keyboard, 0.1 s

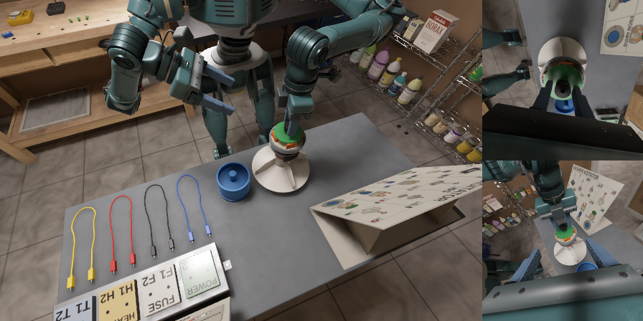R -40 325 396, 83 56 2, 2 1 -100, 88. L 118 434 399, 0 100 -1, 6 -1 -100, 38. Base. Camera 676, -3 83 55, 100 3 0

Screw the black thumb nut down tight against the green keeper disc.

-
